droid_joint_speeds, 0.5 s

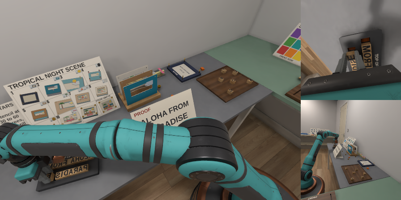R joints -47 33 67 9 84 157, 642 682 47, -16 6 -98, 92 -36 -17, 24. Base. Camera 253 432 632, 57 -37 -73, -59 -80 -6

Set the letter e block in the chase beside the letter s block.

[-0.01, -0.02, 0.06, -0.06, -0.08, 0.00, 1.00, 0.000, 0.000, 0.000]
